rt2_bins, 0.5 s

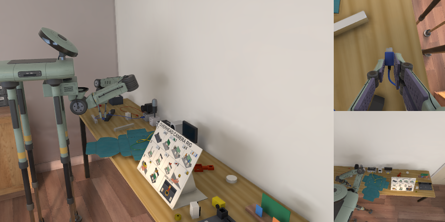R 386 202 82, -1 -35 -94, -100 2 0, 18. Base. Camera 226 -1933 796, 28 91 -31, 95 -30 0

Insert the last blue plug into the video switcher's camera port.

0 175 87 190 125 127 190 255 128 128 128
